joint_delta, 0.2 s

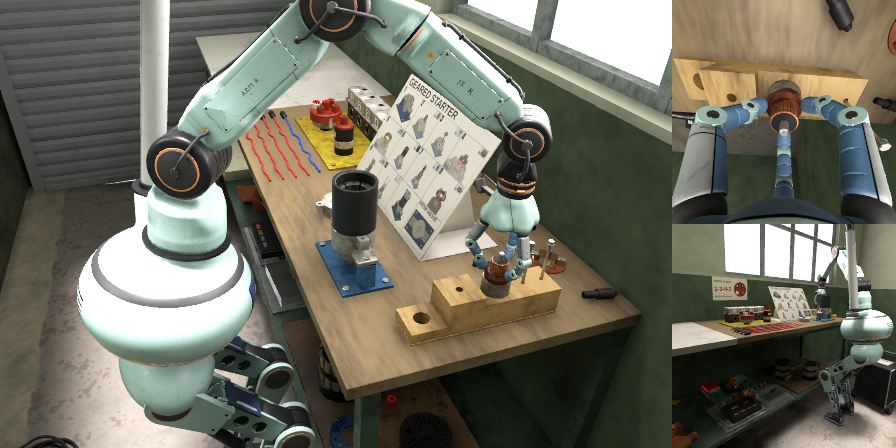R joints 30 30 89 6 53 -6, 456 -270 899, 0 -1 -100, 89 -45 0, 44, tips 0 -30 146, 26 15 146, -26 15 146. Torso joints 216. Base. Camera -81 -934 1509, 27 79 -55, 95 -32 0

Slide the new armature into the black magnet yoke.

R500502501500496500499t500502500i498499500m502499500
